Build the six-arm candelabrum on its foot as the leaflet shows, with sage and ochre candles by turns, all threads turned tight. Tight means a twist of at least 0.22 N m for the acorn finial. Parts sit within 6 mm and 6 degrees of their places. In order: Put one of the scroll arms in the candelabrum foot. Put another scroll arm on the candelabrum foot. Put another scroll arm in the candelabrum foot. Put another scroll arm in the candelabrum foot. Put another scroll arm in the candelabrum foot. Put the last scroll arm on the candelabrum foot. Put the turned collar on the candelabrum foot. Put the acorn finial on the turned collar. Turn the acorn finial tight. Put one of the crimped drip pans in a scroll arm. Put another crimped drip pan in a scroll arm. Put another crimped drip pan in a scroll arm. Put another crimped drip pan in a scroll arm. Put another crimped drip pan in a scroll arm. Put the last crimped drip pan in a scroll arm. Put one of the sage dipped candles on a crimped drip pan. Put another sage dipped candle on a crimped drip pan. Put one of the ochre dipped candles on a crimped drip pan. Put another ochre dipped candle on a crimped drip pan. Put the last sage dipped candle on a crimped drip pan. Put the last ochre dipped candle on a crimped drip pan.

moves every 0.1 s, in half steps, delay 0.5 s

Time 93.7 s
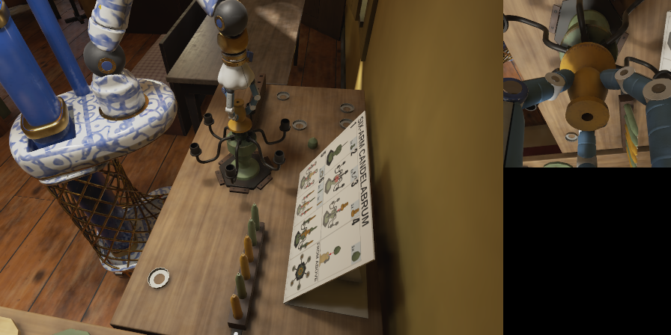C547 R483639432499600501562501422028t500479646i518511645m480511646e429541481

hold
Rt500504498i493497497m507496497
Rt500502499i498499499m502499499
Rt500499500i501500500m499500500
Rt500499500i501501500m499501500
Rt500498500i502501500m499501500
Rt500497500i502501500m498501500
Rt500493500i505503500m495503500
Rt500492501i507504501m494504501
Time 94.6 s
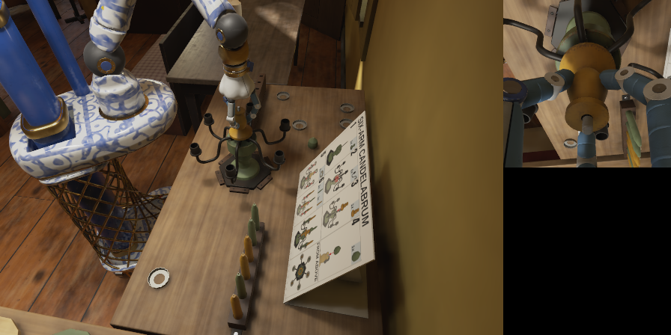C547 R483644432500600500562501422029t500478646i518511645m479511646e432543481

Ri507504501
Ri505503501
Rt500498500
hold
hold
hold
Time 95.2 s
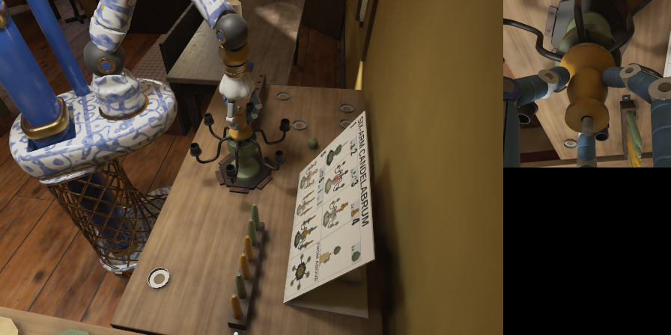C547 R483645432500600500562501422041t500471646i523513645m474514646e432543481

R500496500
R500484500
R500466500
R500448500
R501436503500498500500
R506436511500492500500
R516444524502482501500e483492506
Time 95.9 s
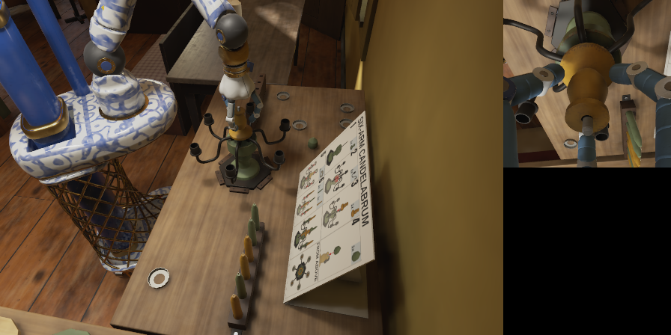C547 R483644432499600500562501422049t500467646i528516646m472516647e432543481

R535468547502464501500
R552492564500448500500
R559516567500440500500
R556526558500444500500
R536520534502464501500
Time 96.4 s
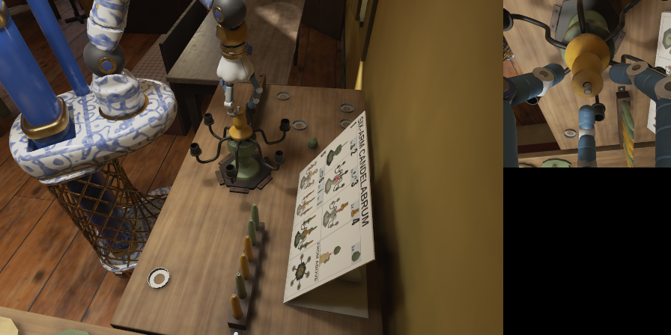C547 R484631433500600500564500423049t500467646i528516646m472516647e425539480

R514508514
R499502502501498498500
R500500500
hold
R502500501m501500500
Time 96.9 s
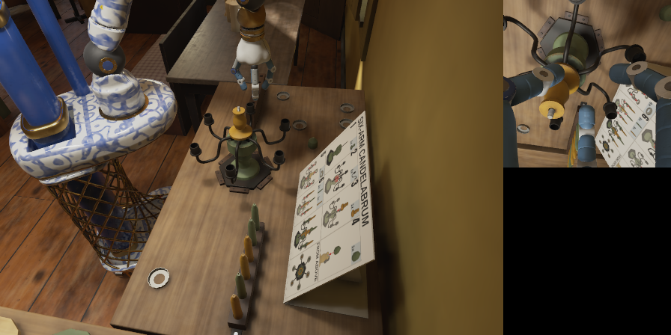C547 R496630447499600500590501457049t500467646i528516646m472516647e429542484

R511508509500490500500m501500500
R527520518500476500500m501500500
R547536528500458500500m499500500
R564550535501444498500m499500500
R579566534501436498500
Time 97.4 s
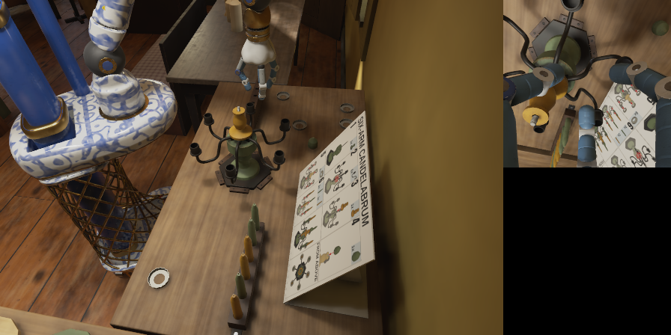C547 R498631449500600500593500463049t500467646i528516646m472516647e430542484

R586576528501434498500
R587582520501434498500e577576492
R583586512501438498500
R580590505501442498500
R576592499502448496500
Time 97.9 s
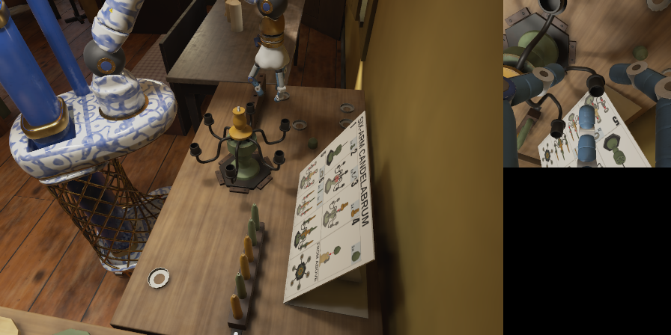C547 R509639455500600500600500496049t500467646i528516646m472516647e438548485

R567592495503454497500
R555586492502464496500
R540568492502476496500
R524548495502486496500
R512524498499492497500
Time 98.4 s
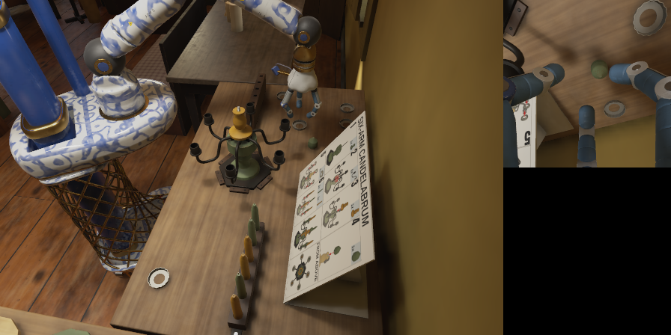C547 R531661458499600499587502550049t500467646i528516646m472516647e458568481

R503508499
R500500500
hold
R500502500
R500514500
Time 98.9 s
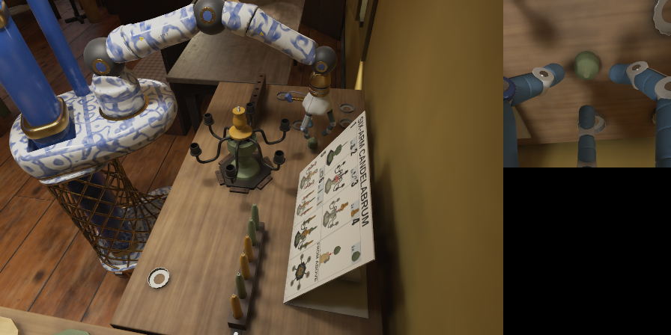C547 R542679457499600500572500570049t500467646i528516646m472516647e468589474

R498528499
R498542499
R500548500
R500546500
R500536500
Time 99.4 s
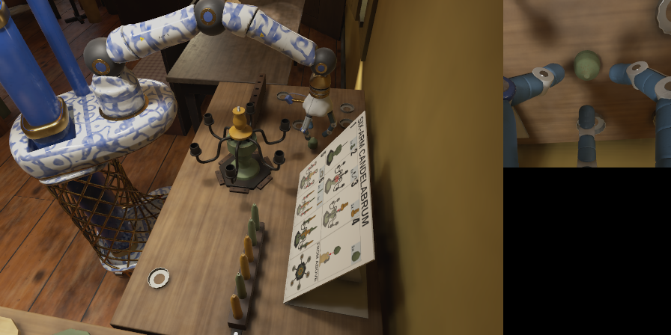C547 R543680457500600500571500570049t500467646i528516646m472516647e468590474

R500520500
R500506500
hold
hold
Rt500502500i498499500m503499500
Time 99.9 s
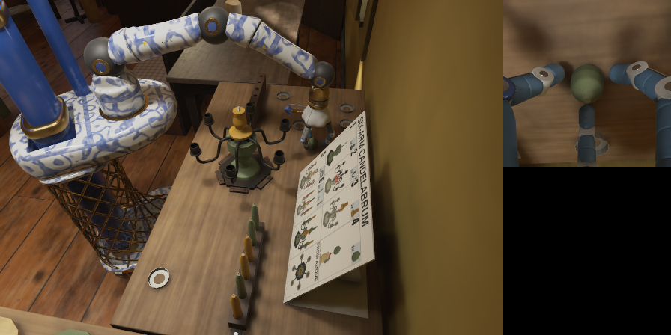C547 R542690457500600500571500570049t500467646i528516646m472516647e470596474

Rt500508500i494496500m508496500
Rt500511500i490495500m511494500
Rt500508500i493496500m507496500
Rt500504499i495497499m505497498
Rt500508497i490494496m511494495
Rt500512494i484491492m516491491
Rt500512495
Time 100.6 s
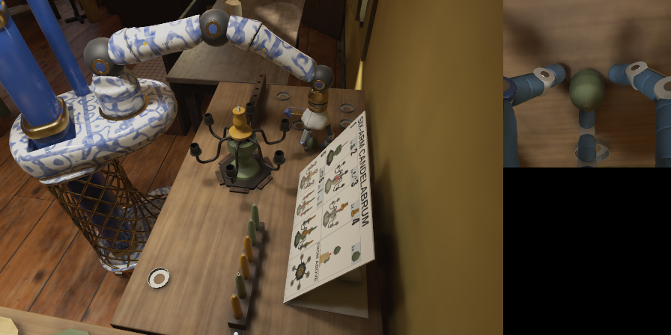C547 R542692457500600500571500570045t500469646i526515646m474515647e470598474

R500496500m514492493
R500482500
R498464499
R496436498500498500500
R491412496500494500500e485442509
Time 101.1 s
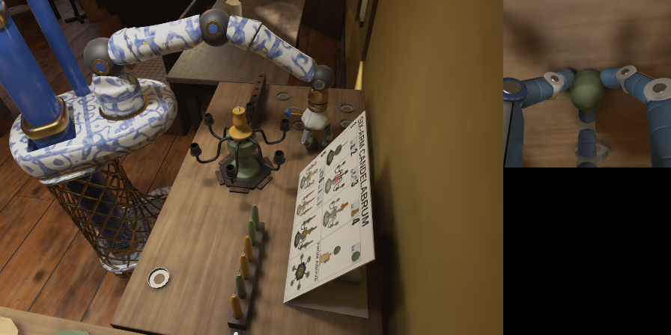C547 R542692457500600500571500570028t500478646i519511646m482510646e470598474

R481398492500488500500
R472392489500482500500
R461392484500474500500
R454394481499468502500
R444400477499462502500
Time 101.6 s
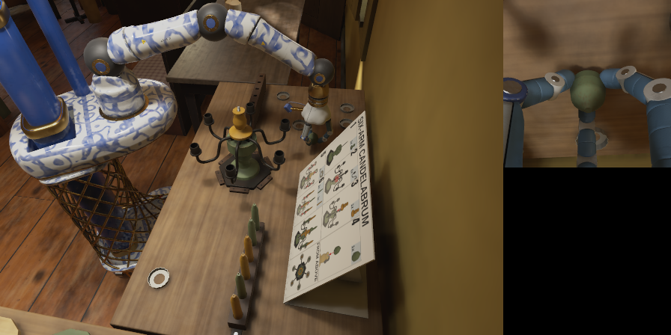C547 R542685457500600500571500571027t500479645i519511646m482510645e469592474

R435406474499456502500
R428412471499450502500
R424418469498448504500
R419424467498446504500
R413430464501442503500
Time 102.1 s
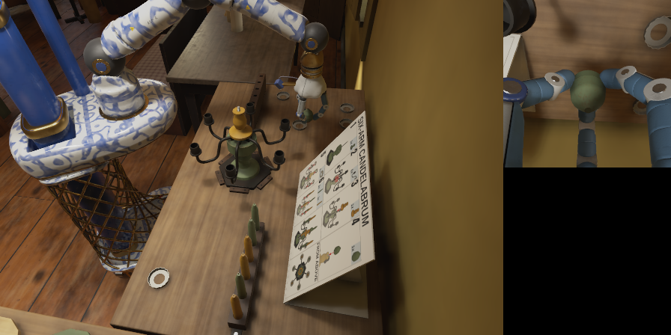C547 R534658453501600500557499582027t500479645i519511646m482510645e459570475

R408438460501438503500
R406446461499436502500
R407460462499438502500
R413474464499442502500
R436494472498456504500
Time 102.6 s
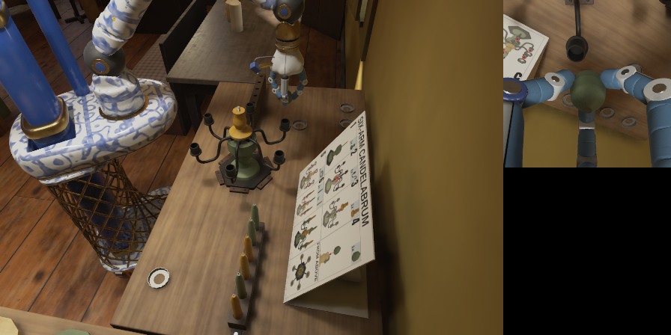C547 R515636446501600499516500599027t500479645i519511646m482510645e441549471

R461508484499474502500
R483512493499488502500i485491492m514494494
R493506495499494502500
hold
hold
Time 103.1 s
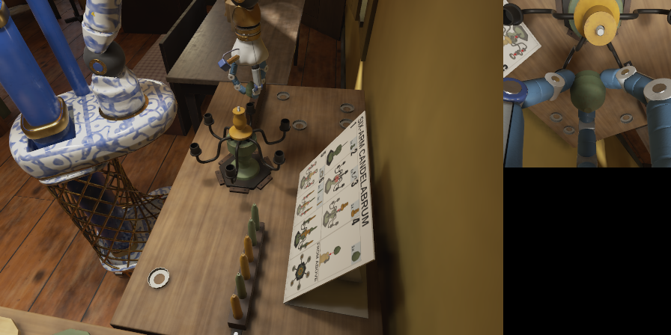C547 R491624437501600500462500593027t500479645i519511646m482510645e419536466

hold
R494504493
R491510485
R490512483
R493510486
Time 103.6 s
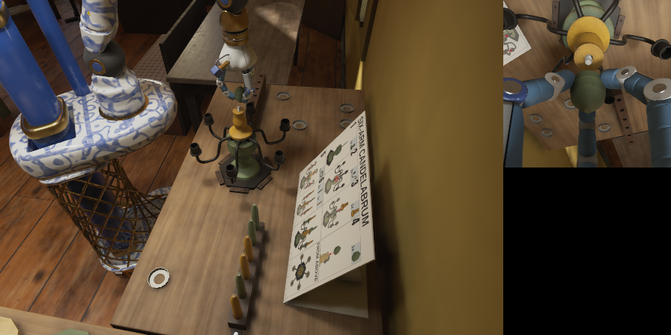C547 R486626435500600500451500587027t500479645i519511646m482510646e416535466

R495508491
R497508497
R500508500
R500508500
R500506500
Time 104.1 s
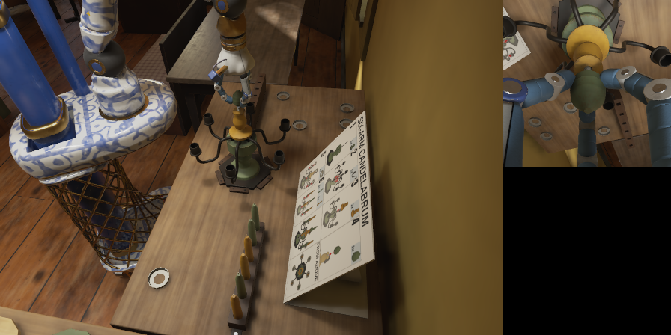C547 R484628432500600500451500587027t500479645i519511646m482510646e416535465

hold
hold
hold
R500502500
R500504500
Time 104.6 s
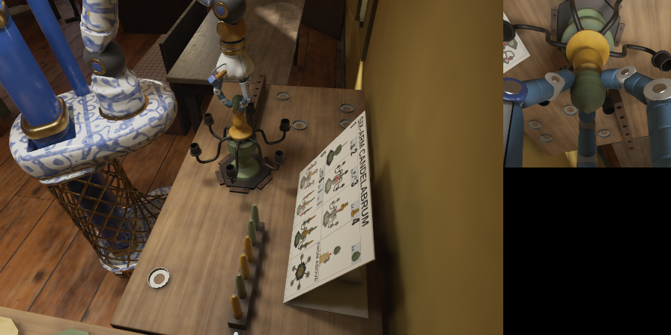C547 R483630431500600500451500587027t500479645i519511646m482510646e417535465

R500506500
R500504500500504500500
R500504500500520500500e505502509
R500504500500542500500
R500504500500574500500
R499504497500604500500
R499504497502620501500
